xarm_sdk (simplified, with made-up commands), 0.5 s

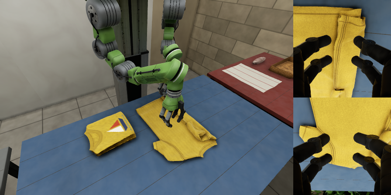R 490 -70 110, 15 0 -99, -6 100 -1, 35, tips 18 -26 146, 18 25 147, -18 26 147, -18 -26 147. L 295 55 86, 3 0 -100, -7 100 0, 33, tips 19 24 147, 18 -24 147, -18 -24 147, -18 24 147. Base. Camera 762 -388 612, -63 40 -67, 51 86 2
right.set_servo_cartesian([490.3, -69.5, 110.4, -179.6, 8.8, -176.2])
right.set_gripper_position(238)
right.move_thumb(18.4, -25.8, 146.4)
right.move_index(18.4, 25.5, 146.9)
right.move_middle(-18.4, 25.5, 146.7)
right.move_ring(-18.4, -25.6, 146.5)
left.set_servo_cartesian([294.9, 54.9, 86.5, -179.8, 1.6, -176.3])
left.set_gripper_position(222)
left.move_thumb(18.6, 24.5, 146.7)
left.move_index(18.4, -24.5, 146.8)
left.move_middle(-18.4, -24.5, 146.9)
left.move_ring(-18.4, 24.3, 147.1)
base.move(0.0, 0.0, 0.0)

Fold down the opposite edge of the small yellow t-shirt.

right.set_servo_cartesian([404.8, -110.9, 108.7, -179.9, 4.2, -176.3])
right.set_gripper_position(240)
right.move_thumb(18.4, -25.4, 146.4)
right.move_index(18.4, 25.8, 146.9)
right.move_middle(-18.4, 25.1, 146.6)
right.move_ring(-18.4, -25.4, 146.5)
left.set_servo_cartesian([310.6, 64.2, 96.0, -179.8, 2.8, -176.3])
left.set_gripper_position(225)
left.move_thumb(18.6, 23.8, 146.7)
left.move_index(18.4, -24.4, 146.7)
left.move_middle(-18.4, -24.0, 146.8)
left.move_ring(-18.4, 24.2, 147.0)
base.move(0.1, 0.0, 0.0)
